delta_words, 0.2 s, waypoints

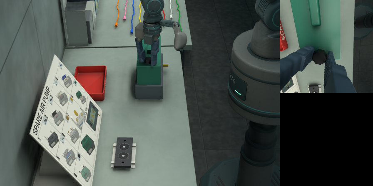R 23 969 1479, -1 100 0, 92 0 -39, 29. Camera 1146, -1 60 80, 100 2 0

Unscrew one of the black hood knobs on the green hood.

R right 1 away 9 ccw 31 close 28
